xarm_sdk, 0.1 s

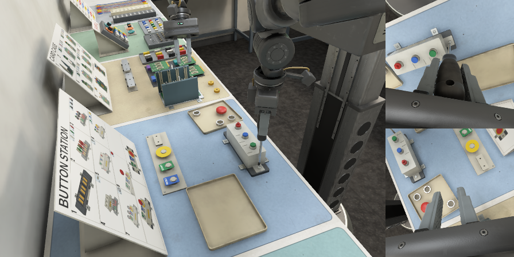R 432 -206 237, 19 52 -83, 94 -34 0, 24. L 361 143 173, 0 -1 -100, 63 77 0, 33. Base. Camera 717 589 617, -27 -73 -62, -91 40 -8
right.set_servo_cartesian([431.9, -205.9, 236.6, 179.9, -33.7, 69.9])
right.set_gripper_position(185)
left.set_servo_cartesian([361.0, 143.2, 173.3, -179.8, 0.3, 140.8])
left.set_gripper_position(253)
base.move(0.0, 0.0, 0.0)

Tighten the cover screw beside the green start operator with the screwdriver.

right.set_servo_cartesian([431.7, -205.9, 236.7, 179.9, -33.7, 69.9])
left.set_servo_cartesian([361.1, 144.9, 165.6, -179.8, 0.3, 139.8])
left.set_gripper_position(3)
